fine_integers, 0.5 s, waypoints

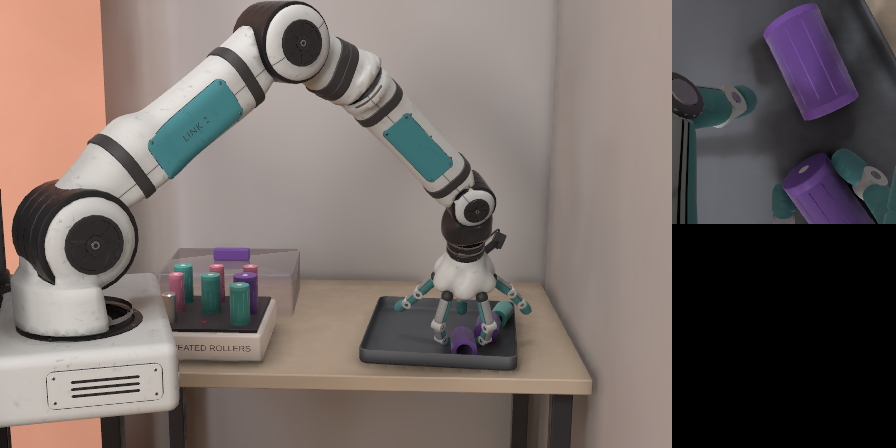R 667 309 41, 13 36 -93, -31 -87 -38, 71, tips 0 -42 146, 106 -34 135, 27 35 146, -27 36 146, -105 -34 136. Base. Camera 84 -1135 554, 24 95 -22, 97 -25 0
66696,30852,4125,-27169,4738,-954,7142,0,-4223,14595,10576,-3443,13484,2659,3498,14641,-2678,3612,14628,-10454,-3417,13639,0,0,0

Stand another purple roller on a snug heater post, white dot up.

66669,30637,7417,-26787,4688,-985,6994,0,-4206,14574,10615,-3437,13559,2551,3445,14632,-2564,3563,14603,-10894,-3545,13243,-21,-2,3
